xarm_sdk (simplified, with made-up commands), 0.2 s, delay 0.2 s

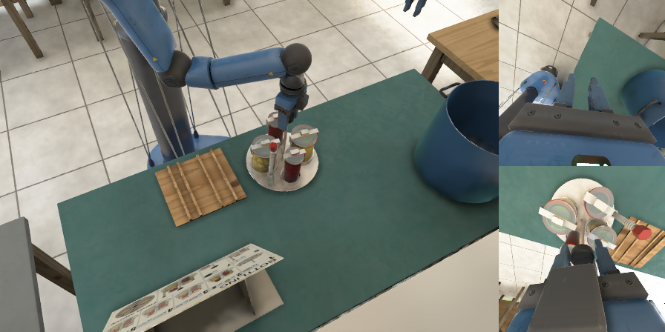R 462 -20 218, -1 1 -100, 2 -100 -1, 48. L 589 568 307, 0 0 -100, 97 -25 0, 28. Base. Camera 765 -653 1013, -32 45 -83, 82 57 0
right.set_servo_cartesian([462.4, -20.4, 218.4, -179.6, 0.5, 1.2])
right.set_gripper_position(436)
left.set_servo_cartesian([589.4, 567.6, 306.8, -179.9, -0.2, 75.8])
left.set_gripper_position(252)
base.move(0.0, 0.0, 0.0)

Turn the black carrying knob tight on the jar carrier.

right.set_servo_cartesian([462.8, -20.4, 218.9, -179.5, 0.0, 48.7])
left.set_servo_cartesian([589.4, 567.5, 306.8, -179.9, -0.2, 75.8])
base.move(-0.1, 0.1, 0.0)
